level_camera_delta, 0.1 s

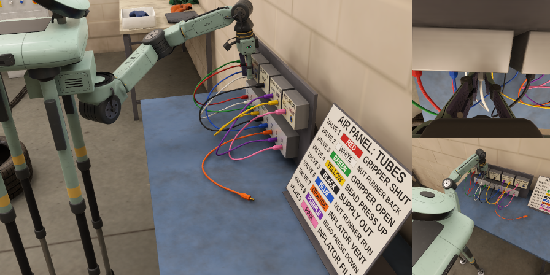R 143 588 1555, 11 99 2, 21 0 -98, 14. Base. Camera 800, -2 49 87, 100 4 0

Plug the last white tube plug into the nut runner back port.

R511500502500500498486 B500500500
